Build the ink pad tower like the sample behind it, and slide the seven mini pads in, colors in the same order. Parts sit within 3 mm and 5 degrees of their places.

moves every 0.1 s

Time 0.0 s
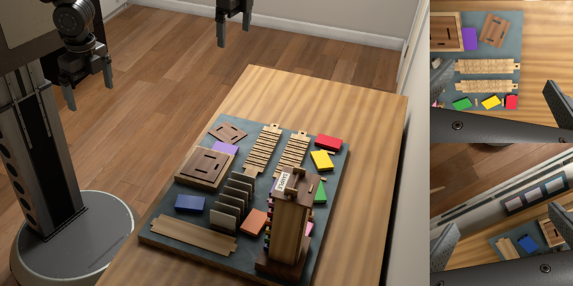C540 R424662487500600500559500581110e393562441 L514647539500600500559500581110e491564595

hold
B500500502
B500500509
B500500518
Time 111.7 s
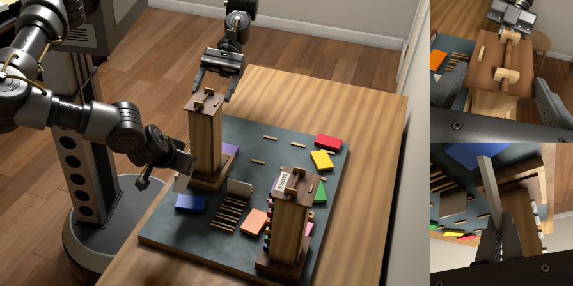C540 R483699466539575554414507551004e403617421 L498668497465547419408500539081e525620615

R473488524504479475500
R474488526504480474500
R475488528504481473500
R476487530504482472500
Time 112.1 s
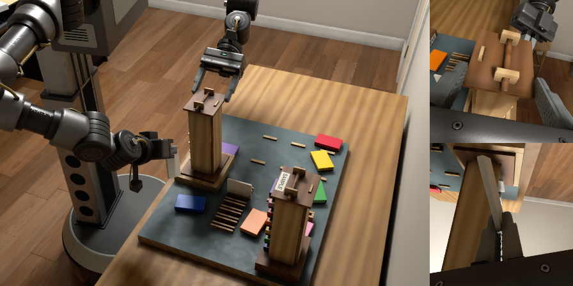C540 R472694477546555570412539527004e389617423 L498668497465547419408500539081e525620615

R477487531504484472500
R480487532504485471500
R483488532504486470500
R487488532504488469500
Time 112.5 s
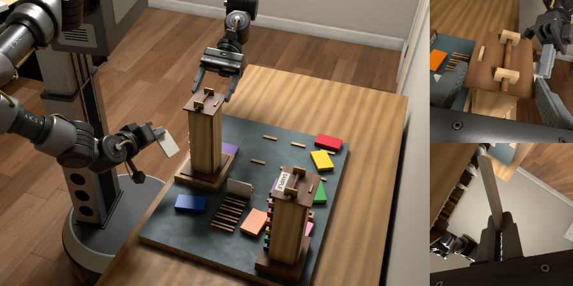C540 R464689490548531582432572513004e386617424 L498668497465547419408500539081e525620615

R492489530503490469500
R497490528501492468500
R503492523499493468500
R509494518497495469500e525519500
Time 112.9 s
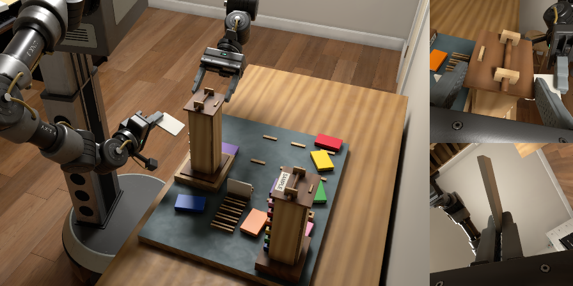C540 R464685501547508588470595507004e396622422 L498668497465547419408500539081e525620615

R513497511496497473500e520518500
R513499506496499479500e516513500
R511499502496500485500
R508499501497501490500
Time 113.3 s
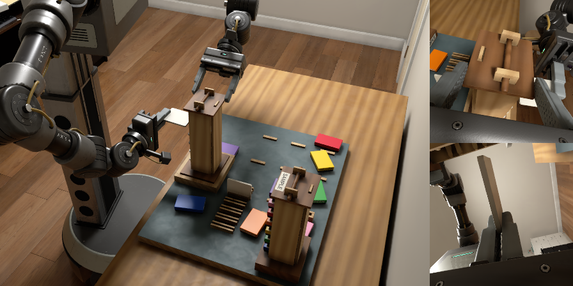C540 R469684503546500589497600501004e403628422 L498668497465547419408500539081e525620615

R504500500
R501500500499500499500
hold
hold
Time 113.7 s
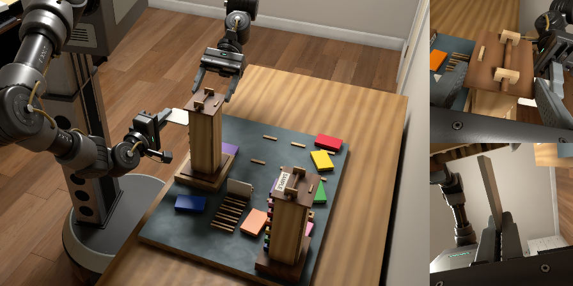C540 R470684503547500588500600500004e404628422 L498668497465547419408500539081e525620615

hold
R501500500
hold
R503500500
R504500499
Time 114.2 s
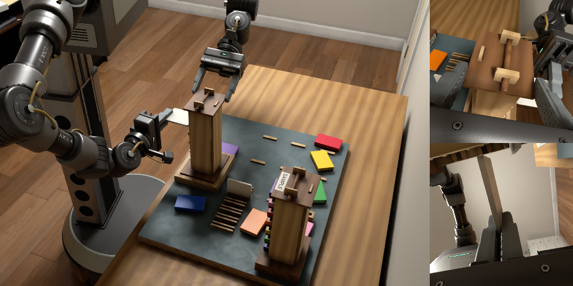C540 R471684503547500588500600500004e404628422 L498668497465547419408500539081e525620615

R506499498
R509499497
R514500495
R519500492
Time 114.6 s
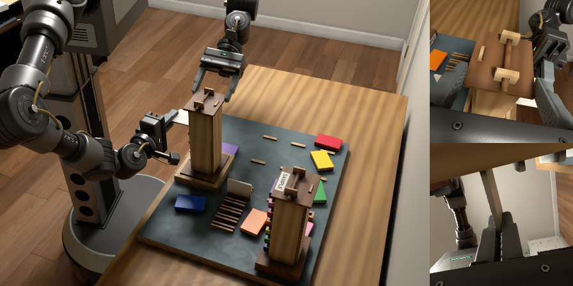C540 R475684501547500588500600500004e406629422 L498668497466547419408500539081e525620615

R523500490
R524500490
R520500492
R515500494
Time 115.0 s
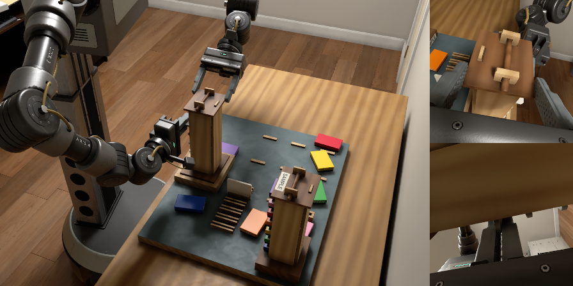C540 R484684497547500589500600500004e410631423 L498668497466547419408500539081e525620615

R509500497
hold
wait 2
R499500500500500500510
hold
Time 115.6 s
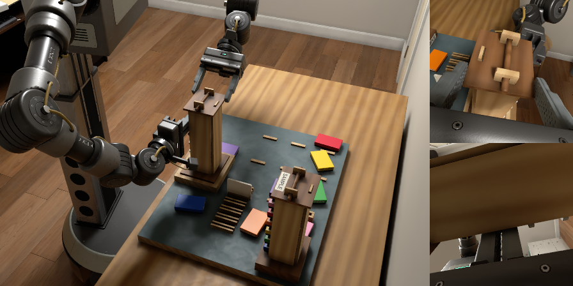C540 R486684497547500588500600500004e412631423 L498668497465547419408500539081e525620615

R500500500
hold
R499500500
R495500497
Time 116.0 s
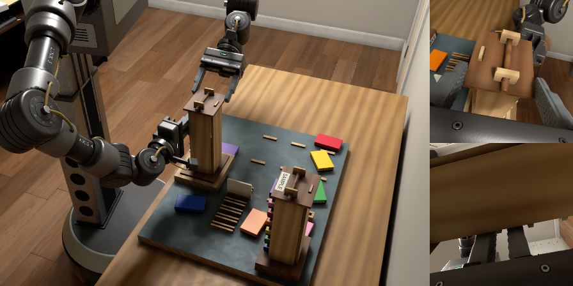C540 R486684496547500588500600500014e412631423 L498668497465547419408500539081e525620615

R490500493
R483500488
R479500484500500501500
R482501481502501508500
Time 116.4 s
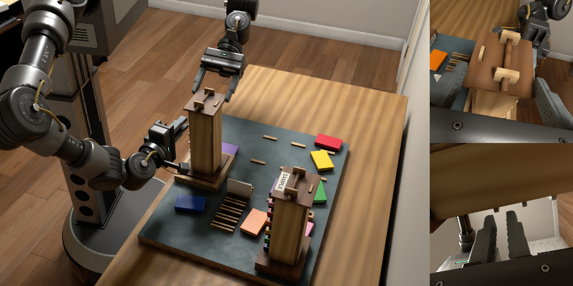C540 R479685492547501588499600500014e406629422 L498668497465547419408500539081e525620615

R490502481504501516500
R500503481505502523500
R508504481506504528500
R513505481507505531500
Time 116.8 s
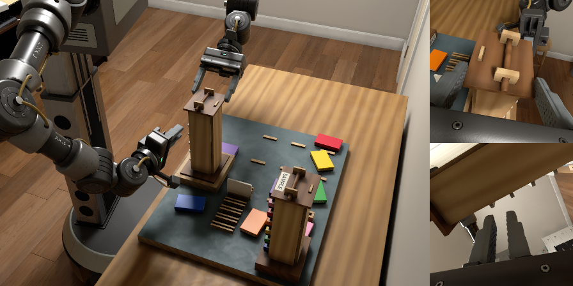C540 R478686483549509587469595508014e401625422 L498668497465547419408500539081e525620615

R515505483508506532500
R517505484507507532500
R518506485506508532500
R519505486506509531500
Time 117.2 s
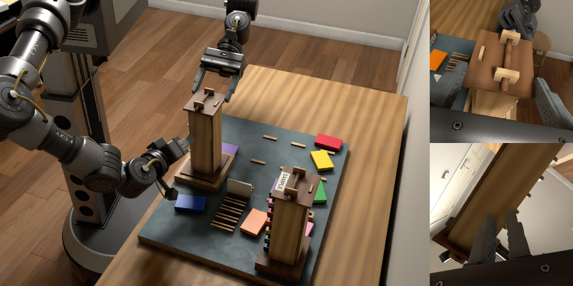C540 R485688476550523584432570522014e401623422 L498668497465547419408500539081e525620615

R519505487506509531503
R520506488505510531500
R520506489504511531500e514497499
R520507489504512531500e518495499
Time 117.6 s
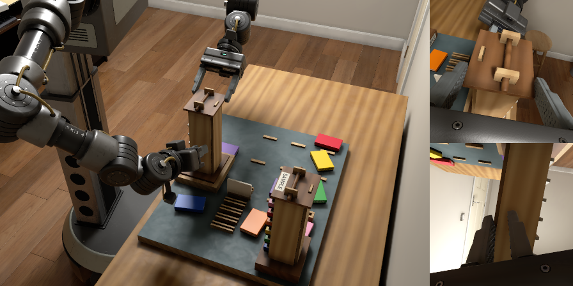C540 R493691471548538579413532538017e406622422 L498668497465547419408500539081e525620615

R521506490503513531500
R521507491501514530500
R520507492500515529500
R520508493499516529500
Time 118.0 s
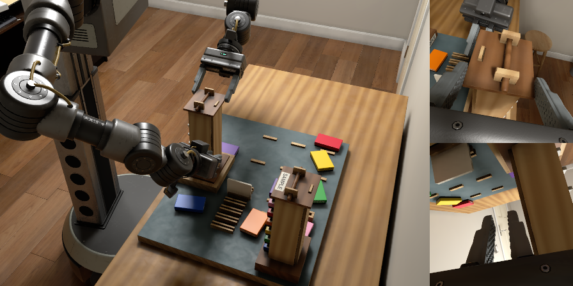C540 R502694467543556571417492556017e415621422 L498668497465547419408500539081e525620615

R520508493498516529500
R520509494497517529500
R520509495495518528500
R519510496493519527500
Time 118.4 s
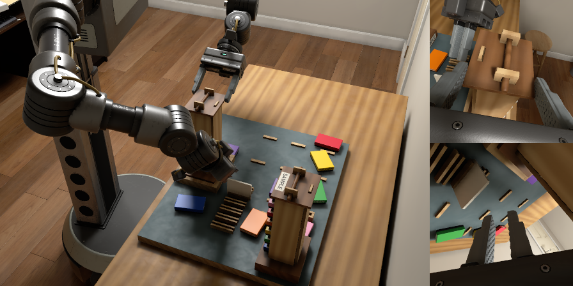C540 R510698464532574559443465574017e429620424 L498668497465547419408500539081e525620615

R518510496492519526500
R518511497490520525500e546492517
R518511497489520523500e549490519
R516512498487521522500
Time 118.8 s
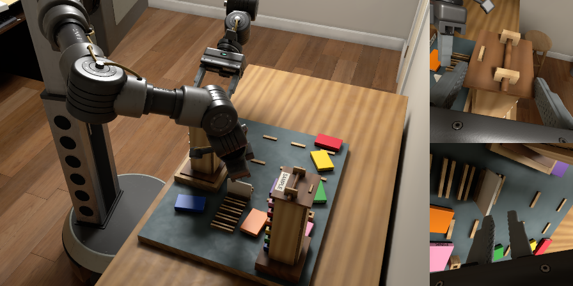C540 R518702462516589542481462590017e448617430 L498668497465547419408500539081e525620615

R515512498485522520500
R514512499484522518500
R513512499484522516500
R510511499485519513500
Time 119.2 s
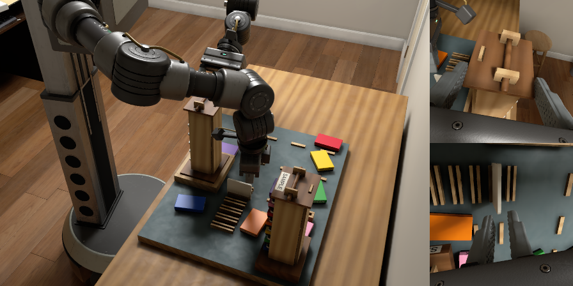C540 R524707461500598519519482596017e467616442 L498668497465547419408500539081e525620615

R508509500487516509500
R505506500490511506500
R503504500493507504500
R501502500496504502500
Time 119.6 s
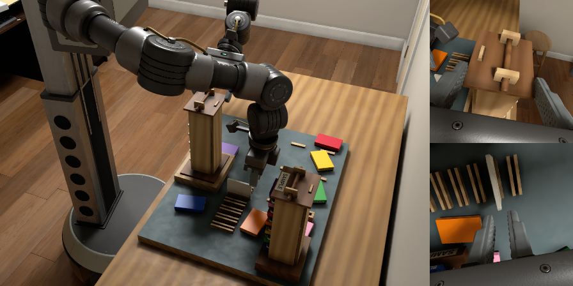C540 R526710461492600504537499593017e477617451 L498668497465547419408500539081e525620615

R500500500
hold
hold
hold
R500506500
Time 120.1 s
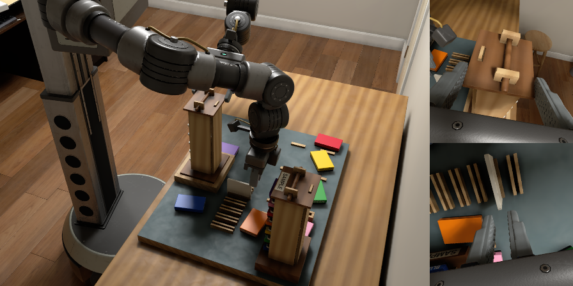C540 R527710461492600503538500592017e477617451 L498668497465547419408500539081e525620615

R499514500501499500500
R498522500
R497525501
R498522501
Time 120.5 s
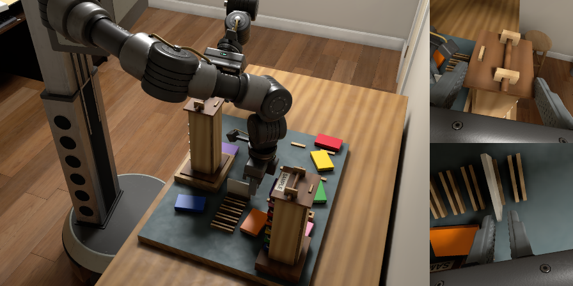C540 R526719462491600504538500593017e478622452 L498668497465547419408500539081e525620615

R498517501
R499509501
R500503501500500499483
hold
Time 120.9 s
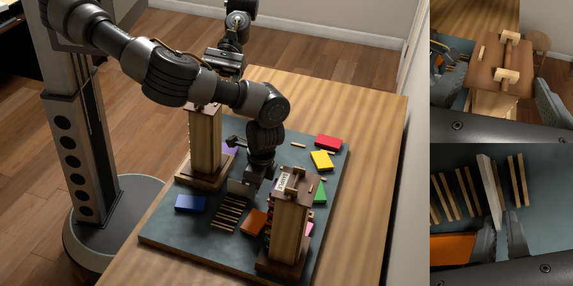C540 R526723462492600504538499593006e478625453 L498668497465547419408500539081e525620615

R500500500500500500500
hold
R500499500
R500493500
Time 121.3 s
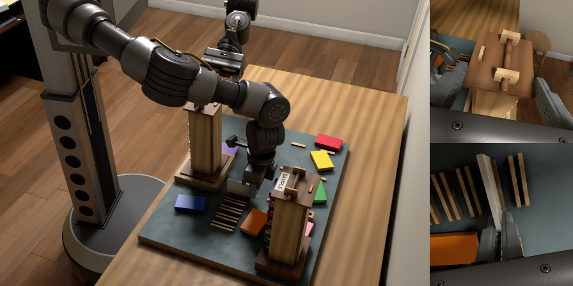C540 R526723462492600504538500593004e478625453 L498668497465547419408500539081e525620615

R499486500501499500500e498489496
R499475501503494498500e492480490
R498466501506488495500
R495458501510482491500
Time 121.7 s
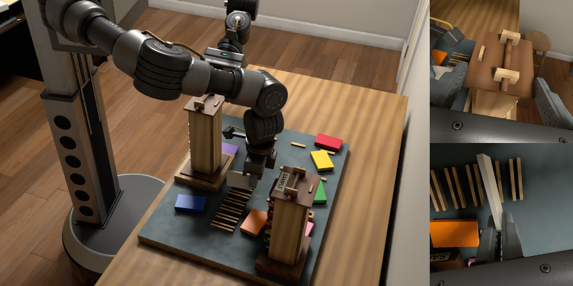C540 R525711462496600509526492596004e474618448 L498668497465547419408500539081e525620615

R492455500513477487500
R490452501514474484500
R487452502514474482500
R484453503513475480500
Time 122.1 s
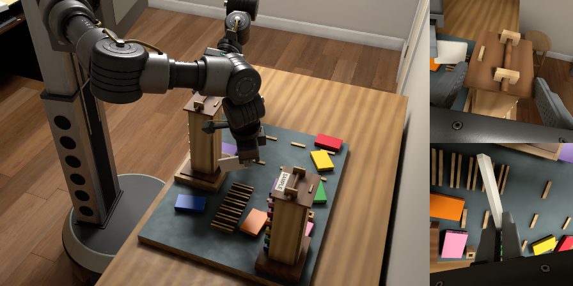C540 R521692462513595529486473595004e456610434 L498668497465547419408500539081e525620615

R482454503512476479500e445489474
R479455504511477477500
R476457505510479476500
R472458506510481475500
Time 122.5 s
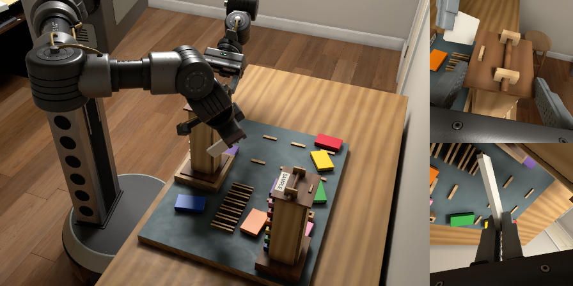C540 R512673464530582549448471580004e432608424 L498668497465547419408500539081e525620615

R469459507510482474500
R465461508510483473500
R462464510510484471500
R457468512510485471500
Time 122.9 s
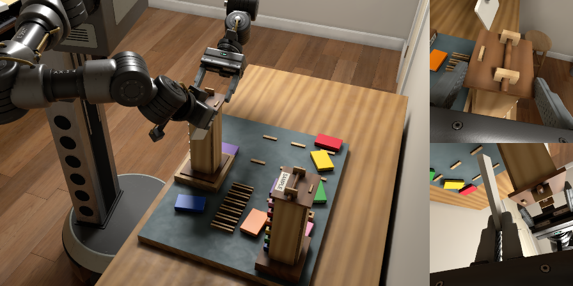C540 R497657468545558568422489561004e404612421 L498668497465547419408500539081e525620615

R454473514510487471500
R451480517509488470500e434514515
R451487520508489470500e440515518
R452497524506489470500
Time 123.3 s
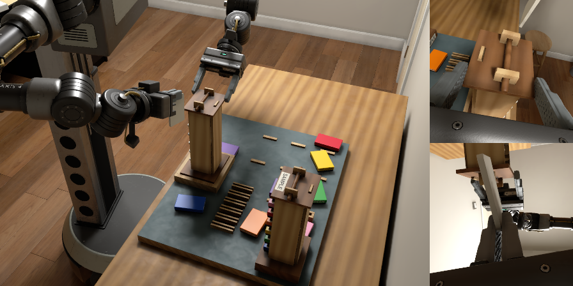C540 R477650475551529581414519548004e377618427 L498668497465547419408500539081e525620615

R456506526504490469500
R466515527500491469500
R476521526496493469500
R486525525493494469500
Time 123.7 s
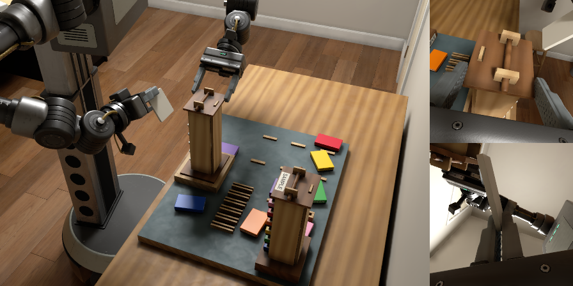C540 R463656487549508587426557537004e366619431 L498668497465547419408500539081e525620615

R494526524490495469500
R500527523488497469500e538492484
R505527522487498468500e549493482
R509526520486499469500e550501485
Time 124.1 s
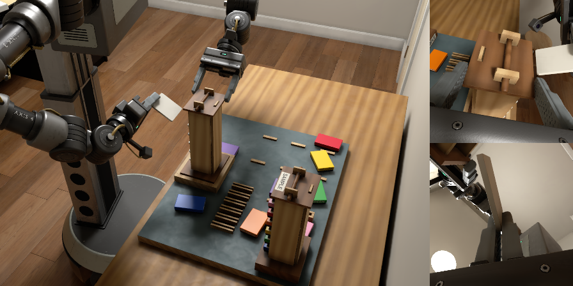C540 R464668496547501589459589521004e380617425 L498668497466547419408500539081e525620615

R513524518485499470500
R512519515487500474500
R510514511490500480500
R508511508492500485500e517510500
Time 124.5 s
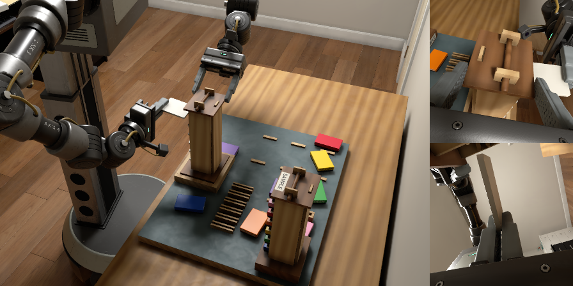C540 R469675502546500589491600505004e396621422 L498668497465547419408500539081e525620615

R506508507494500488500
R503505504
R502501501
R500500500499500500500
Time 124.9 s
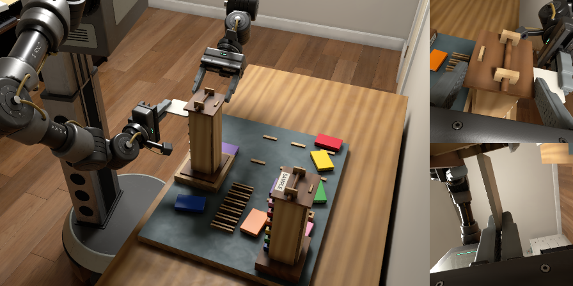C540 R470677503546500589499600501004e400624422 L498668497465547419408500539081e525620615

hold
hold
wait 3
R502499500
R504499499
